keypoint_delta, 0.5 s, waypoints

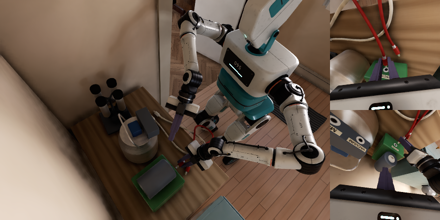R 31 745 359, -31 71 -63, 92 5 -39, 0. L 91 961 319, -47 88 3, 60 35 -72, 18. Base. Camera 1023, 0 83 56, 100 -1 0

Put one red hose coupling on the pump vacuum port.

R478550422506466466507469471 L500501499488493514510506487
